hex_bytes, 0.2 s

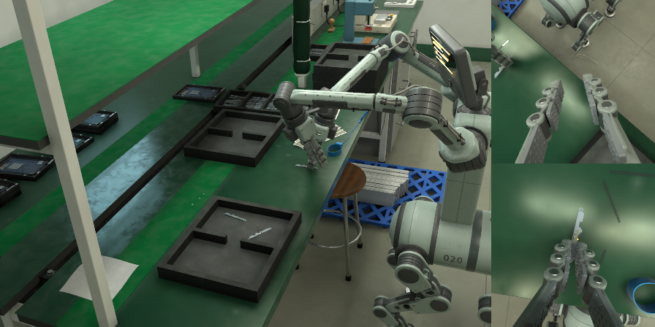R 171 904 1554, -21 97 8, 38 0 93, 7. L 163 769 1349, 38 90 22, 50 0 -87, 30. Camera 927, -3 50 87, 100 6 0

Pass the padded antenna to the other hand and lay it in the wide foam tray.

81A7FD78981F800778F3A7F677D7FC81281C7E8BDF
